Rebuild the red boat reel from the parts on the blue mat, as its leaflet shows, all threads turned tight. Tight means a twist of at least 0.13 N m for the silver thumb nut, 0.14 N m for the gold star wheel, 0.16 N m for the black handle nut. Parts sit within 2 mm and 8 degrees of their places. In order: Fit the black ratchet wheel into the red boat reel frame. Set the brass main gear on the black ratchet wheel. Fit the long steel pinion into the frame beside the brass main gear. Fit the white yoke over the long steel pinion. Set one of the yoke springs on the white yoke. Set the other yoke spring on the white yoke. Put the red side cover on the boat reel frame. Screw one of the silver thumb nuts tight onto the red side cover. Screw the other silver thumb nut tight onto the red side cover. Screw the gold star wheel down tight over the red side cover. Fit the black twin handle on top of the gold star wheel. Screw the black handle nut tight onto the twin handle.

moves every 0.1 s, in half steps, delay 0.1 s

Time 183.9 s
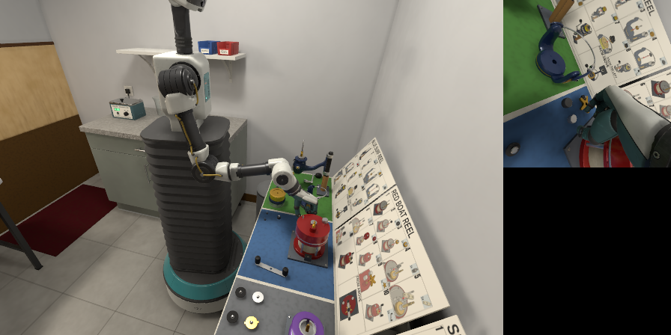C530 R559667432507597475597500526018t515524625i515570625m506544574r490541566l478539560e457626455

hold
R500496502
hold
R500502502
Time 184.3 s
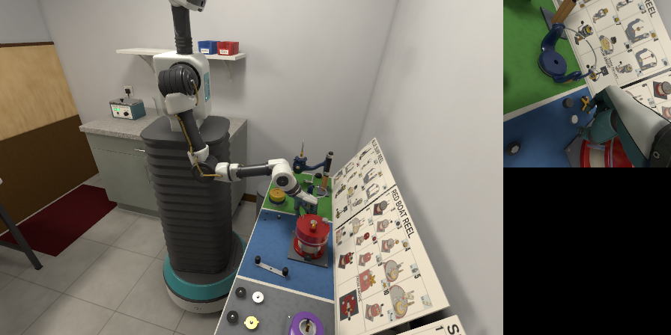C530 R559667432507597475596500527018t515524625i515570625m506544574r490541566l478539560e457626455

R500514502
R500524502
R500530502
R498528502
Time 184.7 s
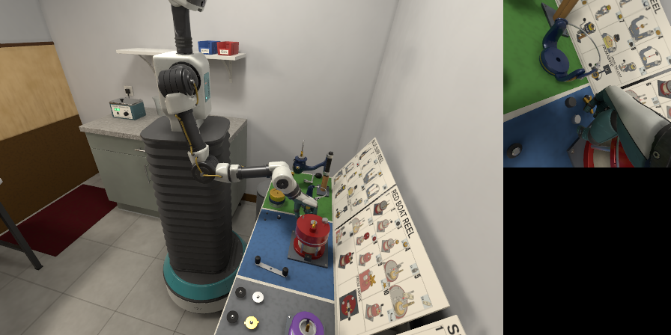C530 R560671432507597475596500527018t515524625i515570625m506544574r490541566l478539560e457626455

R498524502
R498518502
hold
hold
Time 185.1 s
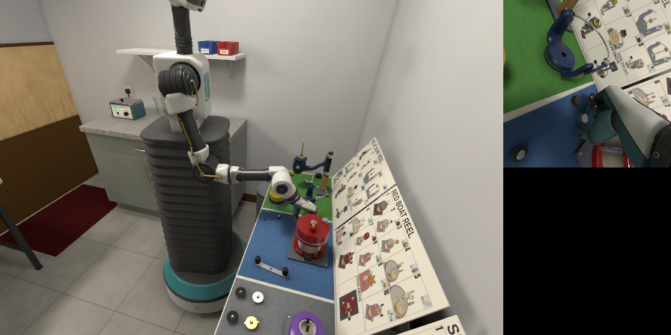C530 R559676432507597475596500527018t515524625i515570625m506544574r490541566l478539560e457626455

hold
hold
hold
R500496502
R503496504
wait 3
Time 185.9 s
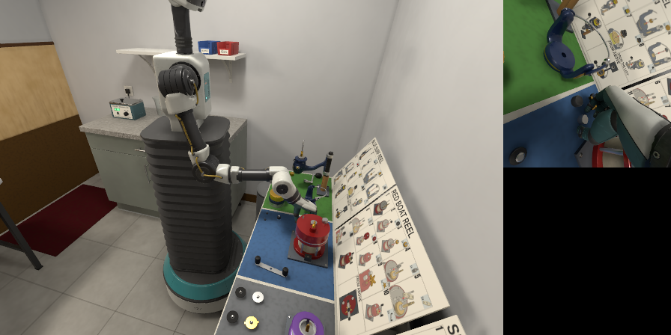C530 R560676432507597475596500527018t515524625i515570625m506544574r490541566l478539560e457626455

R496498501
hold
R496496501498500500500
hold
hold
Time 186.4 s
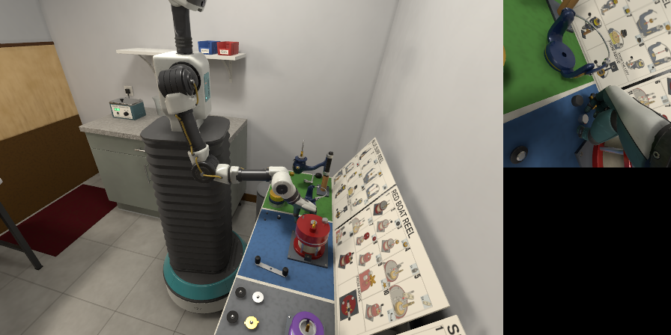C530 R560676432507597475596500527017t515524625i515570625m506544574r490541566l478539560e457626455

hold
Rt500506500i500497501
hold
Rt500506500i500496500
Rt500505500i500493500
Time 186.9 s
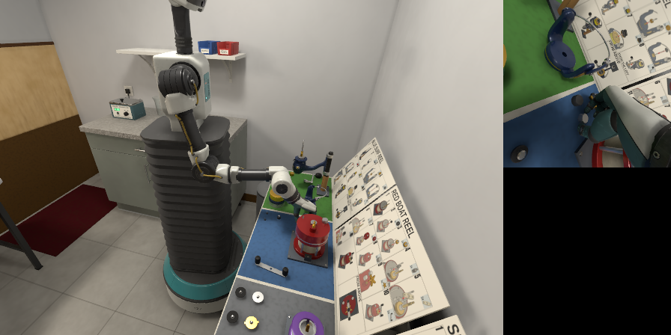C530 R559676432507596475596500527012t515529625i515567626m506544574r490541566l478539560e457626456

Rt500505500i500493500
Rt500505500i500496500
Rt501505498i501495498l501500499
Rt501511496i502490496m500500497r500500497l501500497
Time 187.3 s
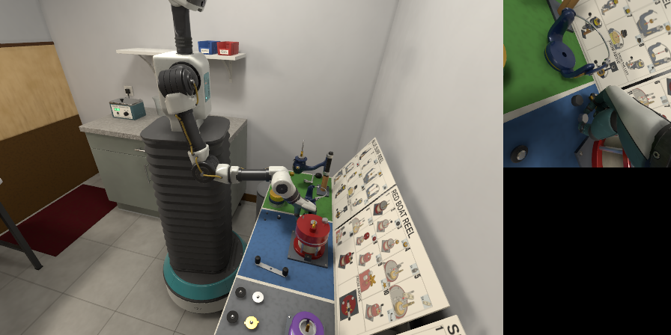C530 R559676432507596475596500527008t515531625i515564626m506544574r490541566l478539560e457626456

Rt501515495i502485495
Rm500500497r500500497
R498490500t501512496i501488496m500500497r500500497l501500497
R498476500t501508498i501492498m500500497
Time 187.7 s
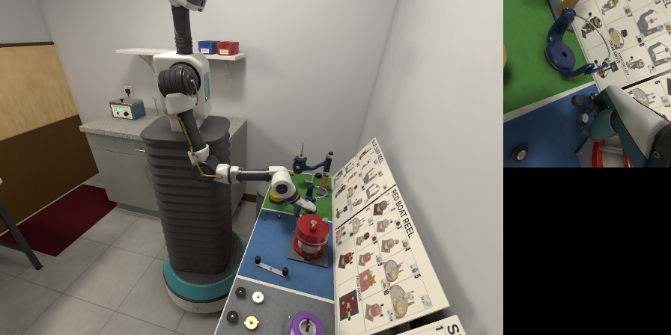C530 R559676432507596475596500527006t515532624i515563625m507544571r490540563l479539557e457626456

R498458500500498500500t501506498i501494498m500500497r500500497
R498440500500494500500m500500497r500500497l500500498
R497422496500488500500m500500497r500501498l500501498
R494404489500484500500
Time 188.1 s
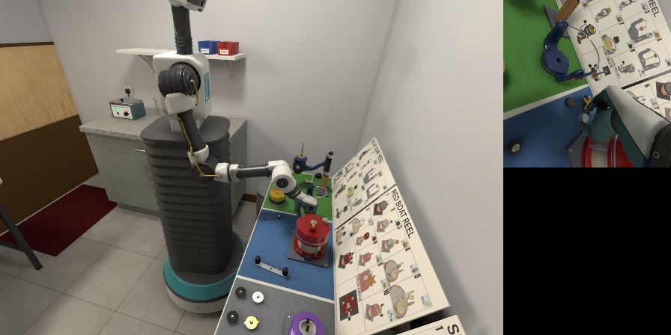C530 R559667432508596475596500529007t515532624i515563625m507544567r490540559l479539554e457626454

R488398478500482500500t501508498i501493498r499501499l500501499
R484400466500482500500t500509498i501491498m500501499r499501499
R479414455500484502500t501511497i502490497m500501498r499501498l500501499
R475432447500486502500t501512497i502488497l500501499
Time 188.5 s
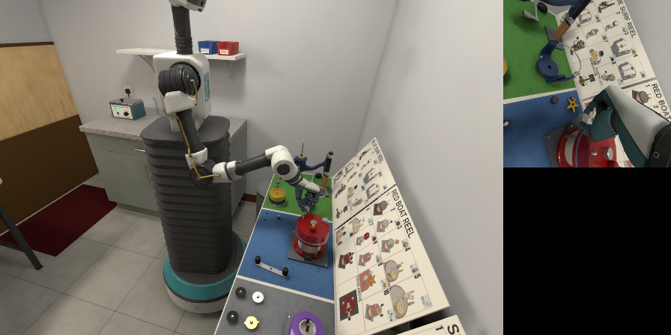C530 R557647426511596476591500541007t515532624i515563625m507545565r490541558l479541553e457624444

R475456447502488500500t501513496i502487496r500501498l500501499
R476476449502488500500t501508498i501491498m500500499
R481494458500490500500t501506498i501494498
R488510474m500500501r500500501
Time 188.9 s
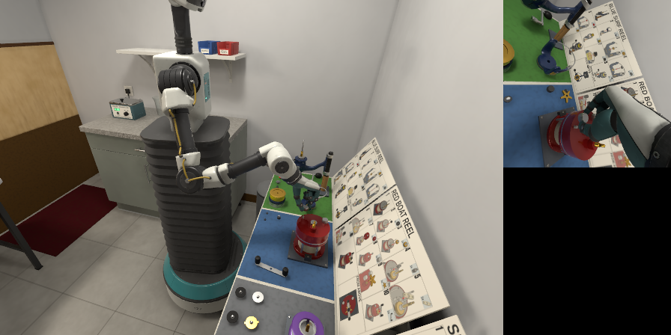C530 R552640415513597477587500549007t515532624i515563625m507545563r490542556l478542551e452618424

R494514487500498500500l500499501
hold
hold
hold
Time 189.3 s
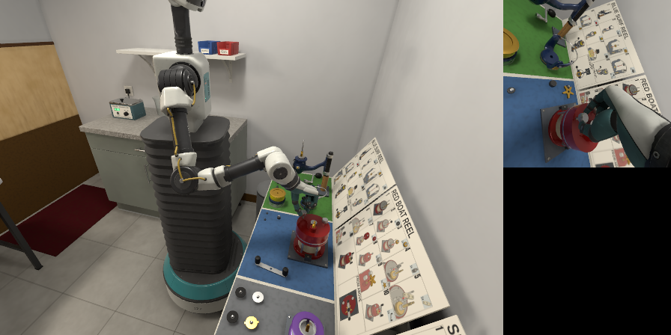C530 R551642413513597478586500550007t515532624i516564625m507545564r490542557l478541552e449616419

hold
R498498500
hold
R498504502
R498510502
R498512502
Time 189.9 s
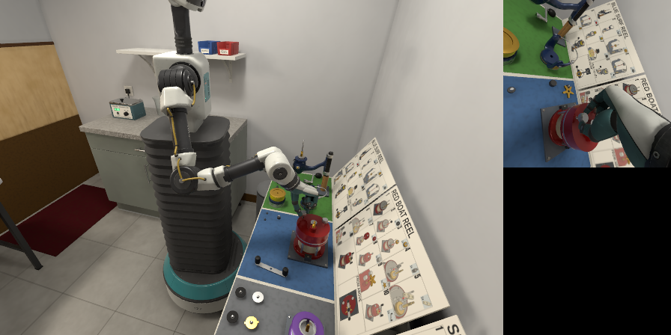C530 R551643412513597478586500550007t515532624i516564625m507545564r490542557l478541552e449616419

R500510502
R500506502
hold
Rt501507499i500492499m500499501l501500500
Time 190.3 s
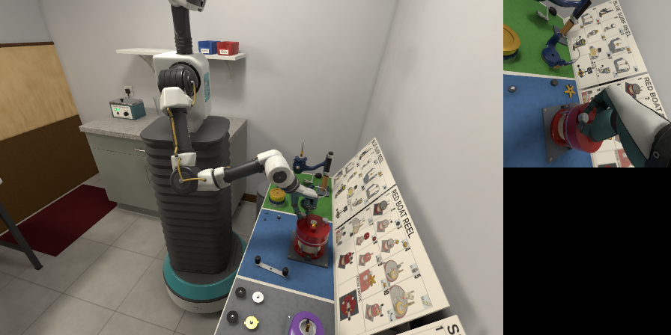C530 R551646412513597478586500550007t515532624i516564625m507545564r490542557l478541552e449617420

Rt501506499i500493499
hold
R500498502505504503500i501493498
R502496502513512506500
R502496500520518509500
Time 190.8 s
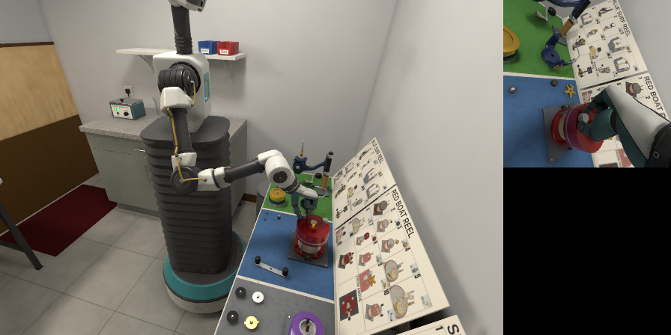C530 R551646413512597480587500549007t515532624i515564626m507544565r490542557l479541552e449616420

R502496500522520511500
R502496500522520511500
R502496498522520511500
R502496498517538507500t502508498i501493498
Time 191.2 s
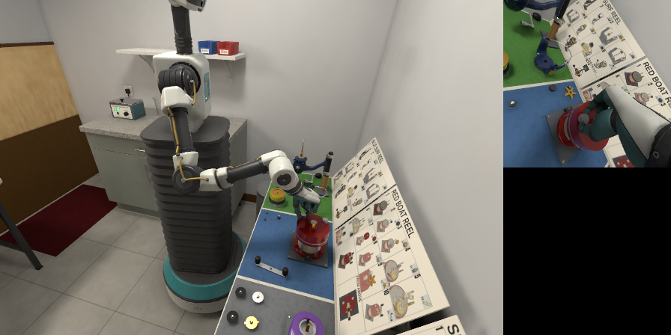C530 R551645413503600494593500536007t514532624i515563625m507544565r490542557l479541552e451615418

R500498500511570502500t503508498m500501499
R499498504502596500500t502509498i501492498
R499496504500608498500t502510497i501492498r500501499l500501499
R501496504498610500500t502512497i501489497m500500499
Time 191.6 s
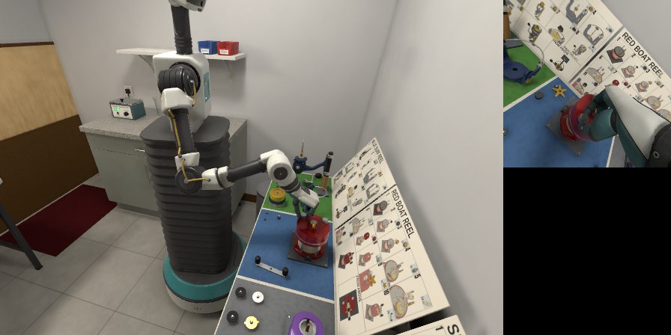C530 R551645412500600501599500486007t515532624i515563625m507545564r490542557l479541552e451618425

R500498502498612500500t503513496i502488496
R500498502498614500500t503514496i502486496r500500499
R501496504498614500500
R501496504498616502500t503515495
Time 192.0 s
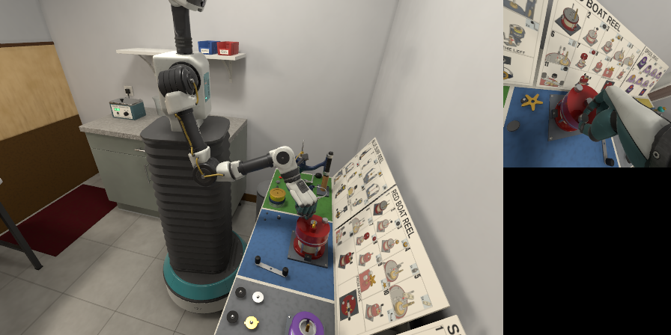C530 R551646412501600501560500420006t515532624i515562625m507545563r490543556l478542551e460624447

R500498502498616502500
R500496502498614502500
R500496502498612502500
R500496502498598500500
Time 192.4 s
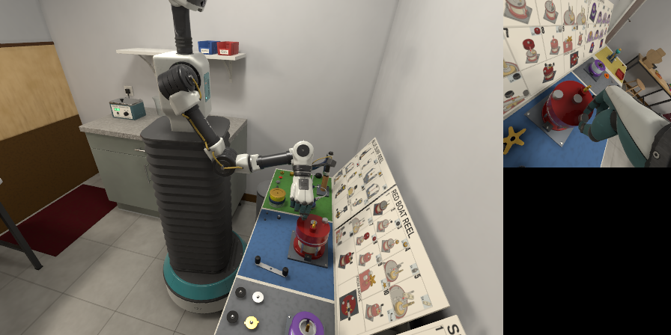C530 R551646413500600500484500401006t515532624i515562625m507545563r490543556l478542551e477618456

R500496502498558500500
hold
hold
R498496500502494500500t503512496i502489496
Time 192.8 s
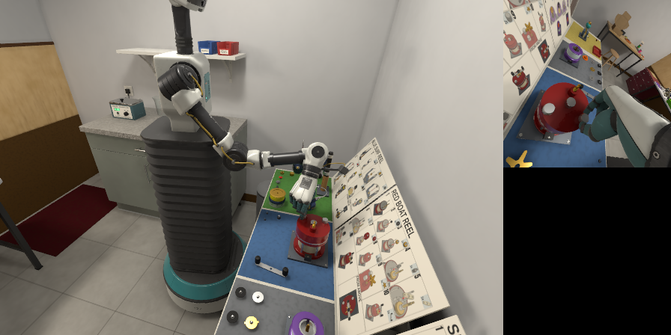C530 R551646413500600499451499413006t514532624i515563625m507545563r490543556l478542551e487611456

R498496500502482500500t501505499i501495499
R500496502500450500500t500499500i500501500
R500496502500416500500t500498500i500503500
R498498502500398500500t500497500i500504500
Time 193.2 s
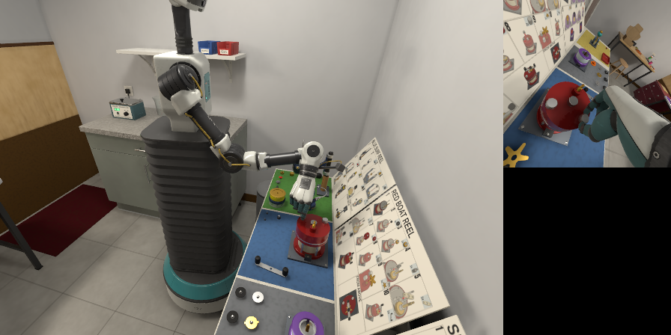C530 R552646413500600500473500404009t514531624i515564626m507545563r490543556l478542551e484614456

R496496501500394500500
R496496501498394500500
R496496501498392500500t500498500m500499504r500499504l500500502
R498498502500394500500m500499507l501498505
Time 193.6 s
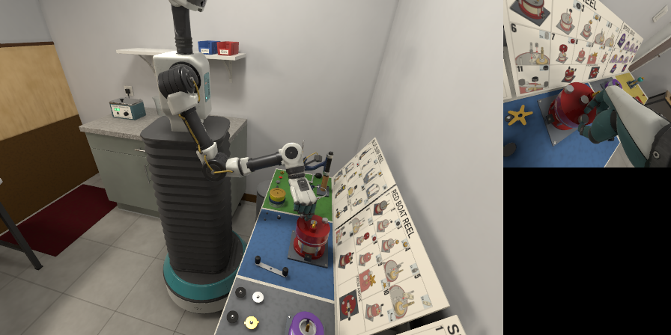C530 R551645412500600500545500411013t514528624i515567626m507545563r490543556l478542551e468622453

R498498502500394500500t501499500m499498507r500497504l500499503
R500498502502394500500r500499505l501498505
R498496502502394500500i500499500m500499503r500499505
R498496502502394500500m500500502
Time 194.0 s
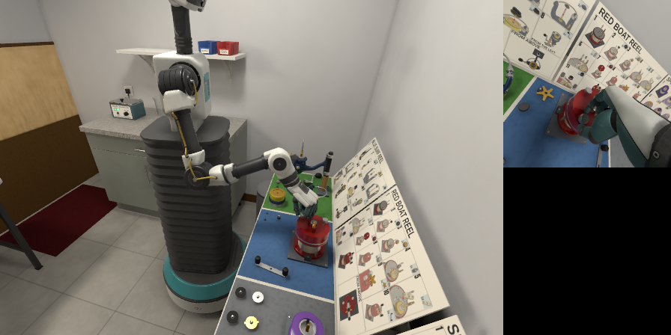C530 R551646412500600499594500466013t515527624i515567626m506542571r490540562l479540557e455623437

R498498502502394500500l500500502
R500498500502394500500m500501502r500500501
R502496500502394500500r500500501l500500501
R500496500502396502500
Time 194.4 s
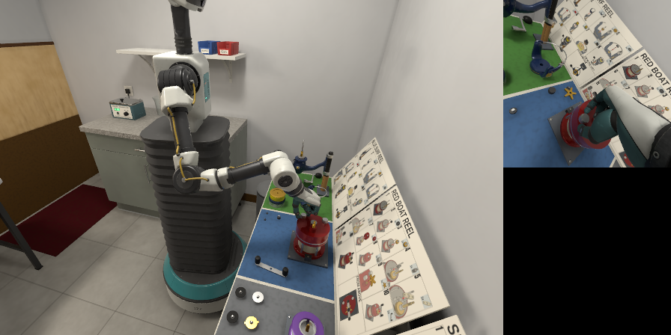C530 R551646412500600499592500538013t515527624i515567626m506543573r490540565l479539559e452614417

R500496500502394502500m500501501
R500496502502394500500
R501494504502400500500
R499494504500436500500
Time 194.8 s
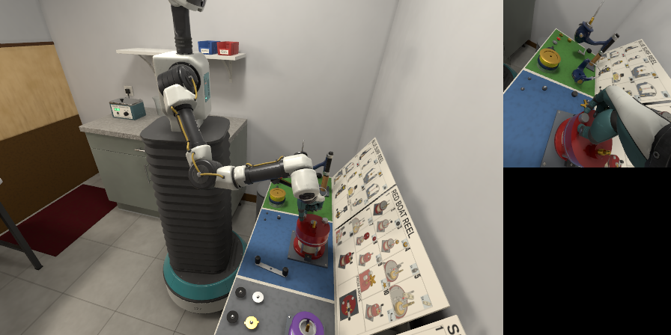C530 R551646412500600500542500591013t515527624i515567626m507543574r490540566l479539559e467606414

R498494502500472500500
hold
hold
hold
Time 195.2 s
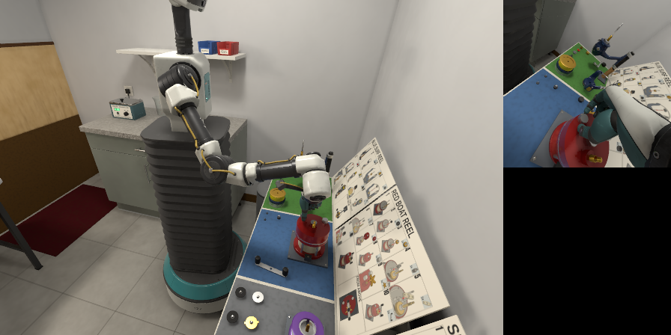C530 R552645412501600500522500597013t515527624i515567626m507544574r490540566l479539559e476603417

R498498502
hold
R499498504
hold
hold
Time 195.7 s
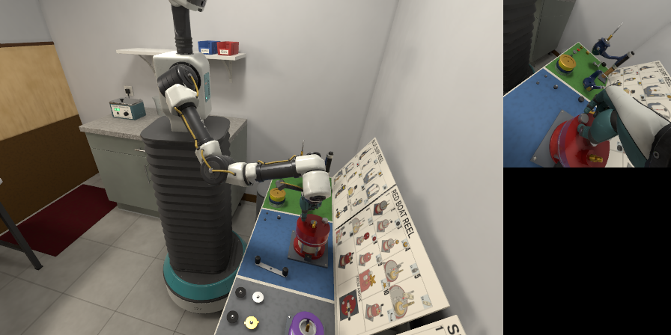C530 R552646412500600500523500597013t515527624i515567626m507544574r490540566l479539559e476603417

hold
Rt500505500i500494500
R496496501500502500500
R496496501500508500500i500494500
R496496501498518500500t500501499i500497499
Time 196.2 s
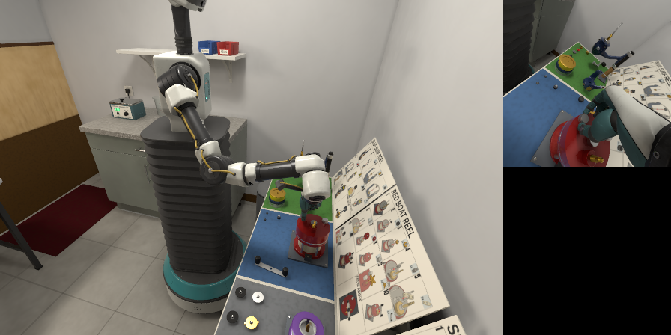C530 R551646412500600500524500597009t515530625i515563626m507544574r490540566l479539559e476603417

R498498500498552500500t501507498i501491497m500500499r500500499l500500499
R498498500500586500500t502513496i503485495m500500497r500500497l500500497
R496496501500604500500t502517495i503482494l501500497
R496496501500608500500m500500497r500500497
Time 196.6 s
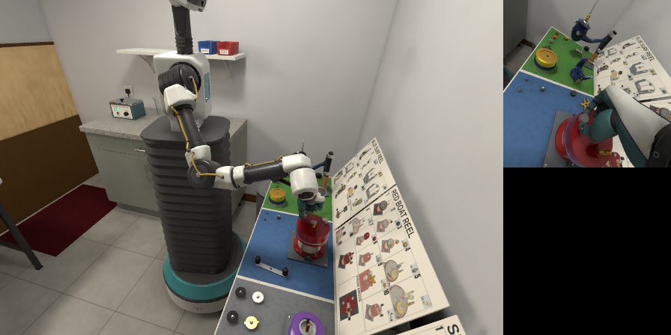C530 R551646412499600500562501579007t514531624i516562626m507544572r490540564l479539558e466607414

R496496503500606498500t503515495m500500497r500500497l501501498
R498496502500606498500m500500497l500500498
R498496502498608498500m500500497r500500497l500500498
R498496502498610500500t504514496m500500497r500500497l500500498
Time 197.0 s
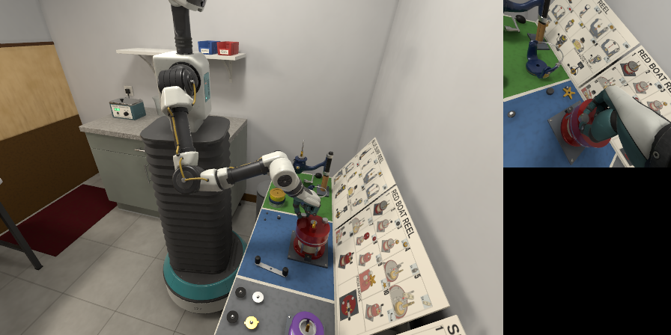C530 R551646412500600501599500516006t514532624i515562626m507544569r490540561l479540555e452614418

R498496502498612500500
R498496502498612500500m500500497r500501498l500501498
R498496502498612500500
R499496504498614500500t503516495m500500497r500501498l500501498
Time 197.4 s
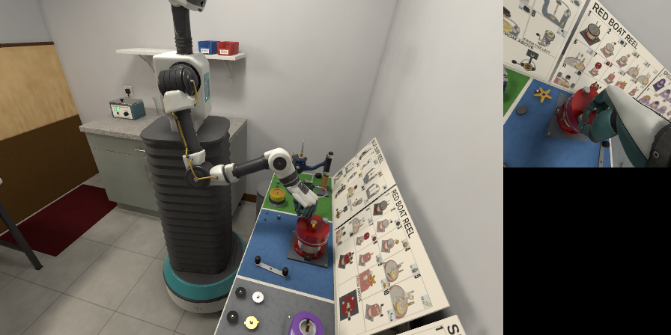C530 R551646412500600501582500442006t515531624i516562626m507544566r490541558l479540553e455623439

R499496504498612502500
R499496504498612502500
R499496504498612502500m500501499r499502499l500501499
R499496504498610500500
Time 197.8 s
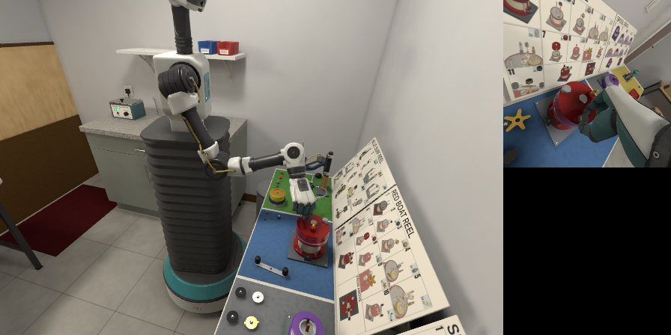C530 R551646412500600501517501401006t515531624i515561626m507544563r491541556l478541551e470621454

R498494502498576500500
R498494502498536502500
R498494502500508502500
hold
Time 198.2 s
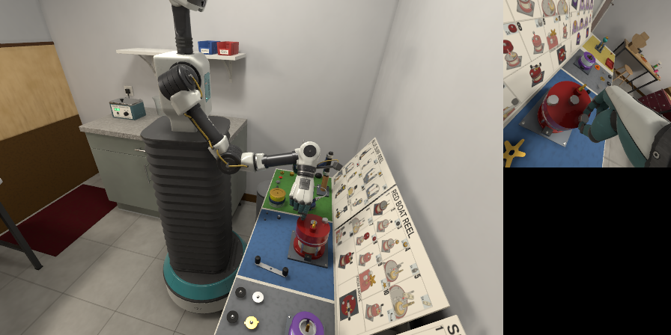C530 R551646412500600500473499404007t515531624i515561626m507545563r490543556l478542551e481615457

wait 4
R498492502
hold
hold
R498492502500494500500t502514496i502485495
R498492502500482500500t501506498i501494498
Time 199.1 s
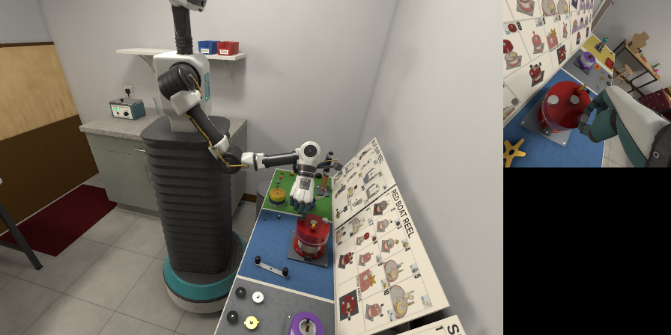C530 R551646412500600500473500404007t515531624i515561626m507545563r490543556l478542551e482615457

R498494502500448498500t500499500i500501500
R498494502500414498500t500497500i500503500
R498494502500394500500t500496500i500503500
R498496500500390500500
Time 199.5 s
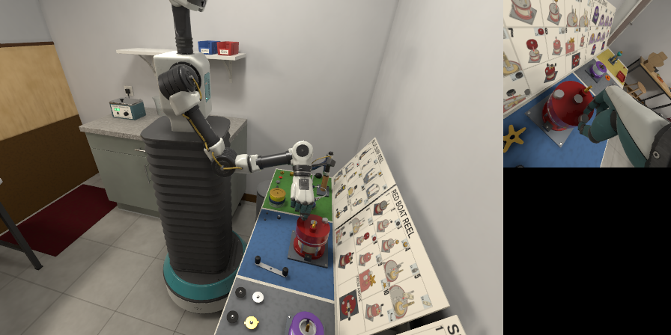C530 R551645413500600500507500400010t515530624i515564626m507545563r490543556l478542551e474619456

R498498500500390500500t500499500
R498498500500388500500i500502500m500499505r500499502l500499501
R498498502500388500500m500498507r500498506l501498505
R498498502500388500500m499499508r500499505l500498504
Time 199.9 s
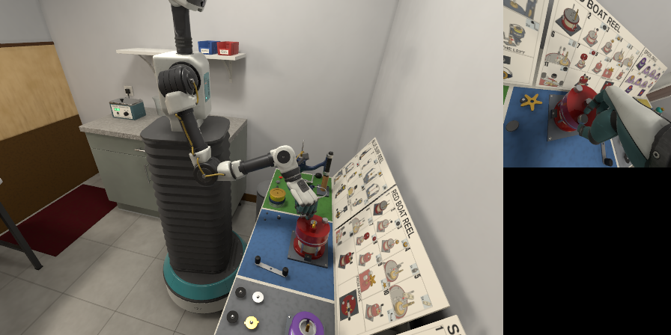C530 R551645412500600500575500434013t515527624i515566626m507545564r490543556l478542551e459624445

R498498502502390500500r500499503l501498506
R498498502502390500500m499500504r500498503
R498498502502392500500t500499500m500500502r500498504l501499504
R498498502502394502500m500500502
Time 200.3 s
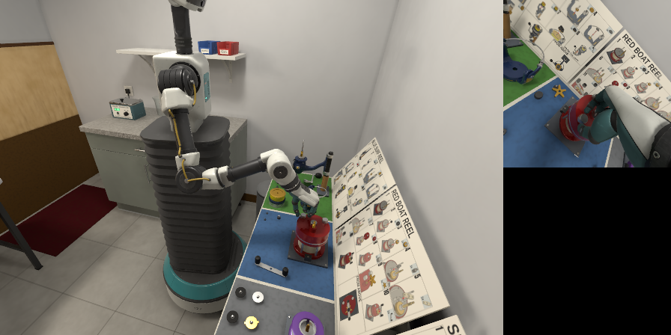C530 R551645412500600499600500506013t515527624i515568626m506543572r490540562l479539557e451617423

R500498500502394502500m500501502r500500502
R500498500502394502500r500501501
R500496500502394502500r500501501
R500496502502394500500r500501501
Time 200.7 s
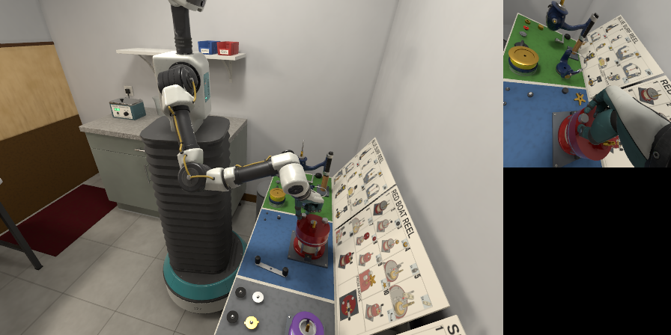C530 R551645412500600499569501572014t515527624i515568626m506544574r490539565l479539559e461608413

R499494504502424500500
R497496505500464500500
hold
R496496501
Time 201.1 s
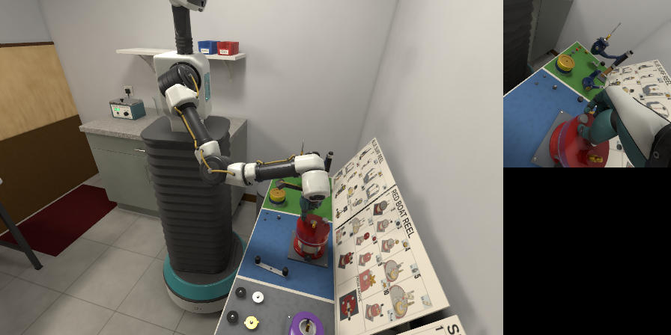C530 R552645413500600500524500597014t515527624i515568626m506544574r490540566l479539559e476604417

hold
Rt500504500i500494499
R500498502
R500500502500502500500i500494500
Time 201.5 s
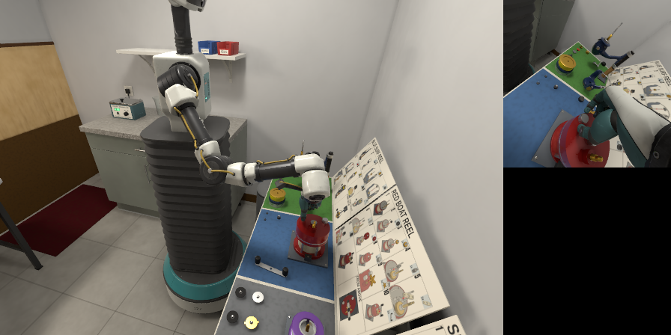C530 R551645412500600500524500597013t515527624i515567626m506544574r490540566l479539559e476603417

R498498502500508500500t500503500i500501500
R496498503500526500500t500501500
R496498501500564500500t501504499i501494498m500500499
R496498501500594500500t501511497i502487497m500500497r500500497l500501498
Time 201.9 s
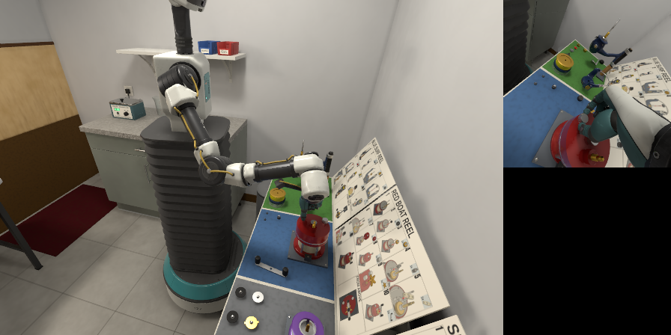C530 R552645412500600500531500595009t515530624i515564625m506544574r490540566l479539559e474604416

R496496503500604500500t502516495i503482494l501500497
R498496502500606500500m500500497r500500497l501500497
R498496502500610498500t503515495i502483494m500500497r500500497l501501497
R498496502498612498500m500500497r500500497l501500498
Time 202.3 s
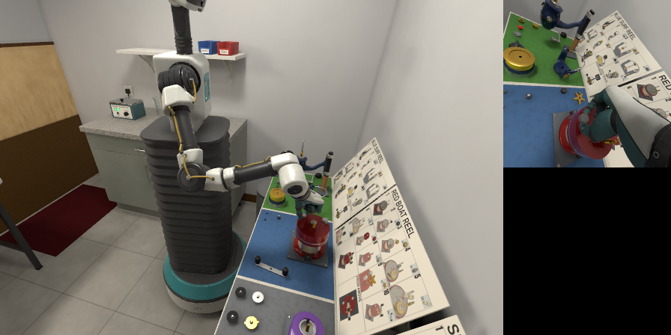C530 R551646412499600500584501554006t514532624i517562625m506544571r490540563l479539557e456610414

R498496502498612498500m500500497l500500498
R498494502498612500500m500500497r500500497l500500498
R498494502498612500500
R498496502498612500500m500500497r500501497l500501498
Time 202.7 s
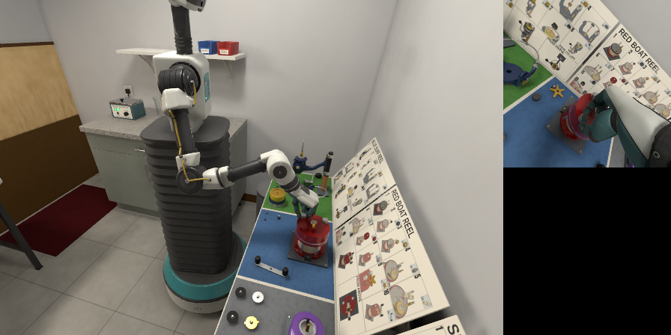C530 R551646412500600501598500479006t514532624i516562625m506544568r490540560l479539554e452621430

R498496502498612500500
R498494502498612502500m500500497
R500494502498612502500t503515495r500501499l500501499
R500494502498612502500
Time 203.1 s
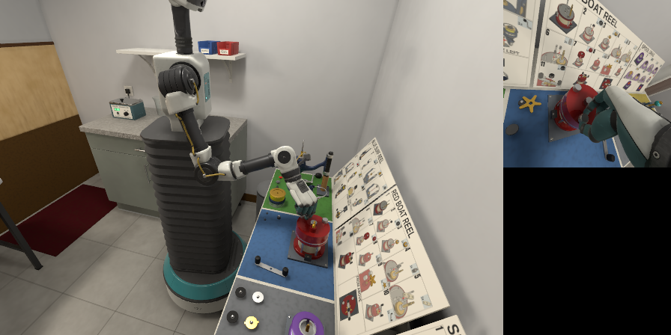C530 R551646412500600501555501417006t514532624i516562625m506544565r490541557l479540552e463623450

R498494502498612500500
R499494504498600500500t504516495m500501499r499501499l500501499
R498494502498560502500
R498494502
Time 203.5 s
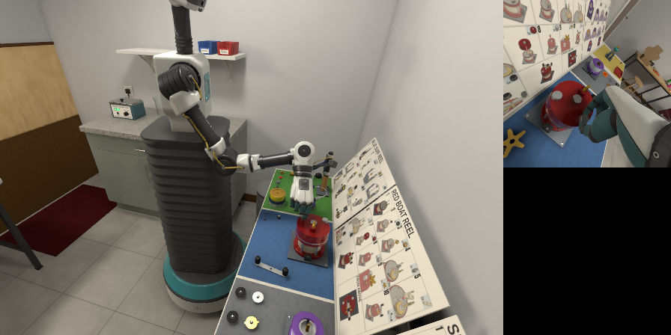C530 R551646412500600500483500401007t514531624i516561625m506545563r490542557l478541551e479617457

Ri502485495r500501499
Rt503510497i501490497
Rt502506499i500494499r500501500
R500494502500496500500t501503499i500497499
